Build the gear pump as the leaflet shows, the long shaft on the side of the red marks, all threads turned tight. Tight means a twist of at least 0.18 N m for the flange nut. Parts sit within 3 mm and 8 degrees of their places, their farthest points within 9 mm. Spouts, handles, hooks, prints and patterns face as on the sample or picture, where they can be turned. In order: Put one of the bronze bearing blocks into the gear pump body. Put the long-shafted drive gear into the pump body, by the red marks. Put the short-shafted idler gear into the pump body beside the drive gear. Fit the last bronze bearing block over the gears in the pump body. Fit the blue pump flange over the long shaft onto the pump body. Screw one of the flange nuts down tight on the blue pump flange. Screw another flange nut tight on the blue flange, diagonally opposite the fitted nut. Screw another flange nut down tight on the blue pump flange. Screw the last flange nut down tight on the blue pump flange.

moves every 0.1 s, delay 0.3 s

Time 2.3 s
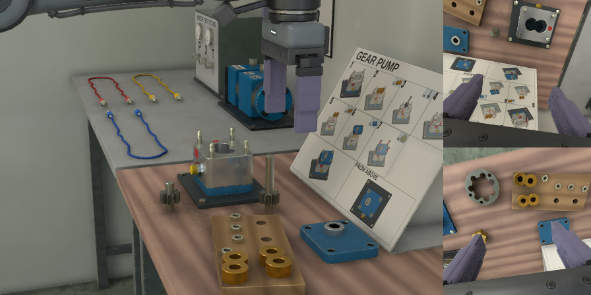C518 R521562464500600500470500596094e433517449 L526541566500600500470500596094e437502566

hold
R500503500 L500503500
R500510500e500509500 L500510500e500509500
R500518500e500518500 L500518500e500518500
R499521500e500522500 L499521500e500522500
R500518500e500521500 L500518500e500520500
R500512500e500515500 L500512500e500515500
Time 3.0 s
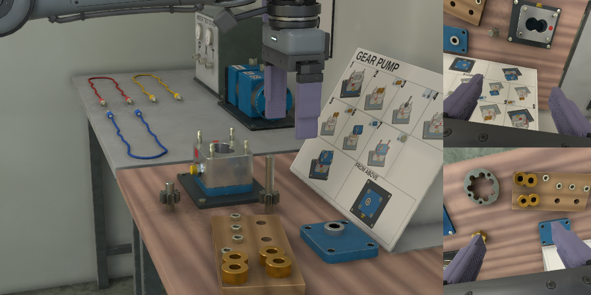C518 R521565464500600500470500596094e433518449 L526544566500600500470500596094e437503566

hold
L501500500
hold
hold
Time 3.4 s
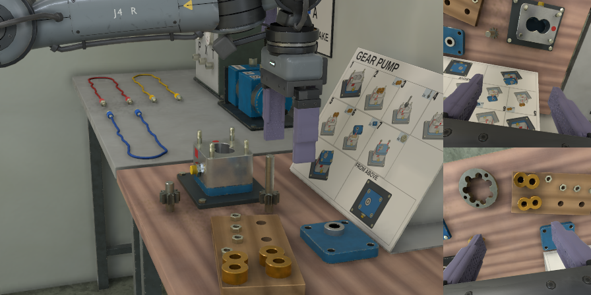C518 R521572464500600500470500596094e433527449 L526551566500600500470500595094e437512566

hold
R496502495500496500460 L497503503
R491505489500491500460 L494507506
R483509480500484500460 L490513511
R477512472500478500500 L487517516
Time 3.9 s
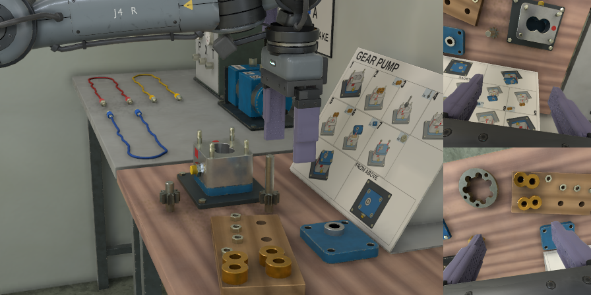C518 R521571464500600500470500596094e433527449 L526551566500600500470500596094e437512566

R472515465500473500500 L482521520
R470516463500470500467 L479524523
R469516461499470500500 L477526526
R469516461499470500500 L475525528
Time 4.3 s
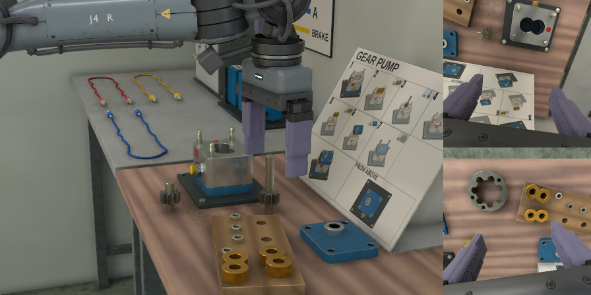C518 R514575456500600500449500586085e424527449 L522556570500600500470500595094e432514567

R469516461500469500500 L474524529
R469516463500470500500 L473522530
R471515465500472500500 L474518530
R475513468500474500500 L475513529
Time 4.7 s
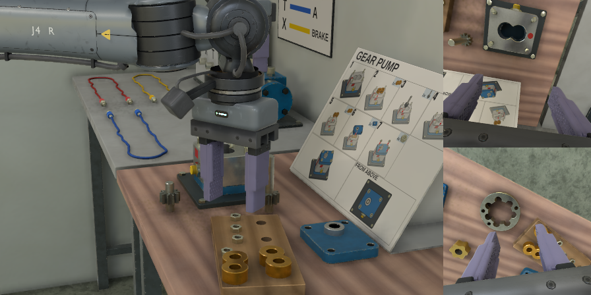C518 R501582439500600500416500554052e412526452 L512567582500600500470500596094e422520570

R483509477499481500500 L477507527
R490506486499489500500 L478503524
R495503493 L481501521
L486500517
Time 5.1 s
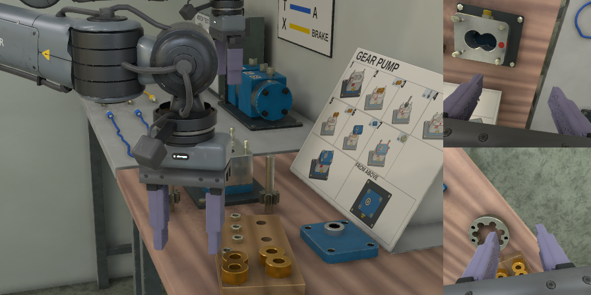C518 R488589423500600501401500513052e407525457 L500575595500600500470500596094e413523572

L490500512
L493500507
L497500504
hold
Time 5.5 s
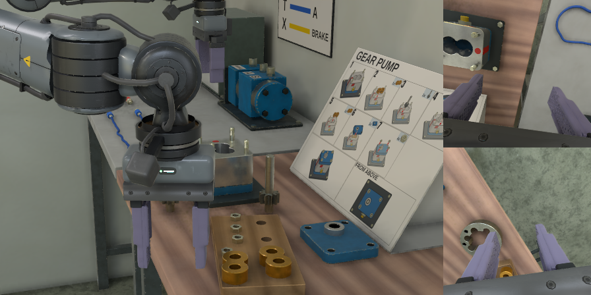C518 R485590420500600500400500503052e407525457 L492576604500600500470500596094e407525572

hold
hold
hold
hold
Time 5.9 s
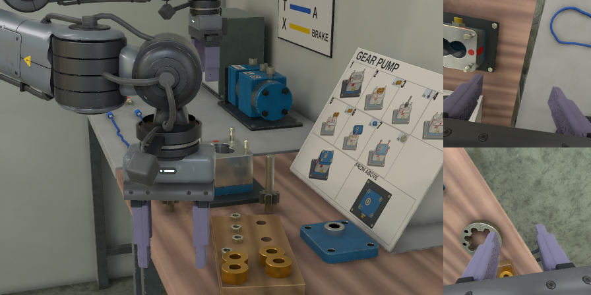C518 R485590420500600500400500504052e406525457 L490576606500600500470500596094e406525572

Re506502498
hold
Re509502496
hold
Re509502496
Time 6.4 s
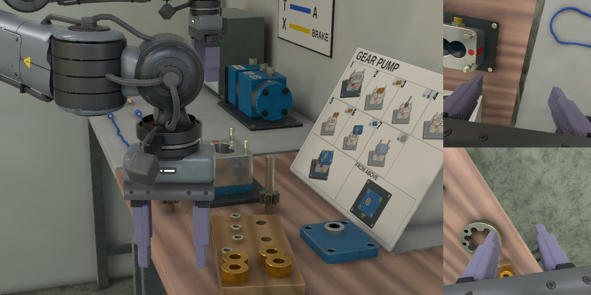C518 R485590420500600500400500504052e407525456 L490576606500600500470500596094e406525572

hold
hold
hold
hold
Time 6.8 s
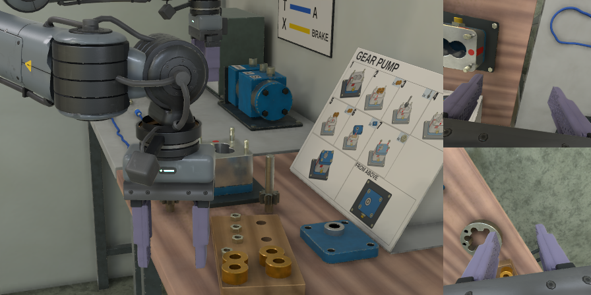C518 R485590420500600500400500503052e410526454 L490576606500600500470500596094e406525572

hold
B501501500
B506508500
B514518500
B522529500
B529537500
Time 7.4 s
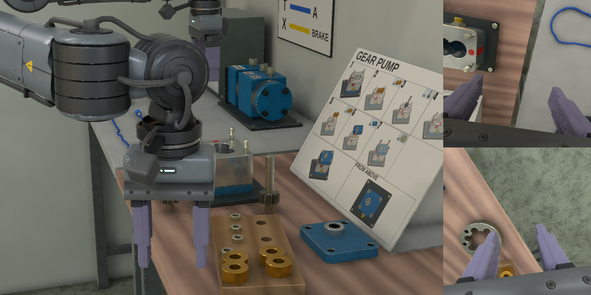C518 R485590420500600500400500504052e411526455 L490576606500600500470500596094e406525572

B533543500
B535547500
B536547500
B534544500
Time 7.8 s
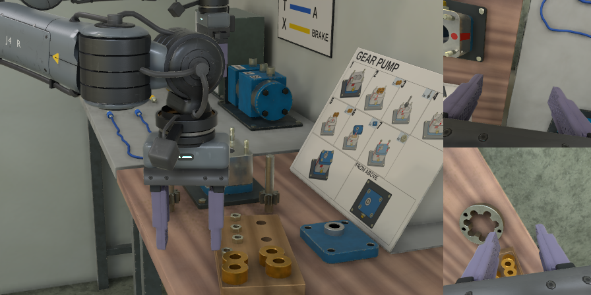C518 R490590433500600500400500504052e416526468 L495576620500600500470500596094e411525586

B529539500
B523531500
B516520500
B508509500
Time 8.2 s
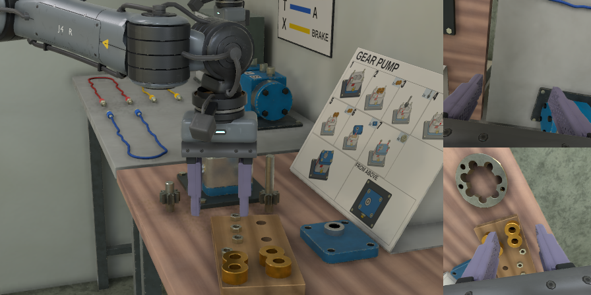C518 R500590458500600500400500504052e425526493 L504576645500600500470500595094e420525610

hold
hold
hold
hold
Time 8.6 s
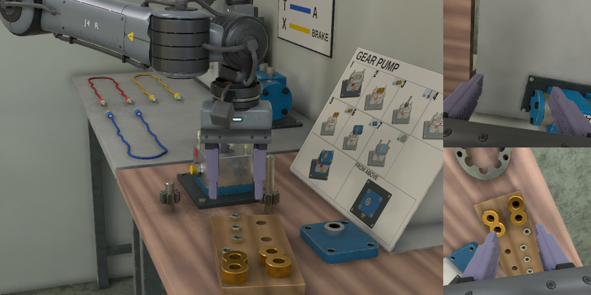C518 R504590470500600500400500504052e430526504 L509576657500600500470500596094e425525622

hold
hold
R500505500
R500512500
